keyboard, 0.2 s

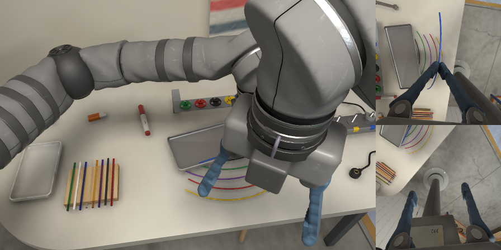R 82 345 168, 0 100 0, 88 0 -47, 124. L 152 521 400, 20 98 1, 7 0 -100, 0. Camera 1510, -1 74 67, 100 2 0

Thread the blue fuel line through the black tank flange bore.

L> a1 r34 w31 e3 l5
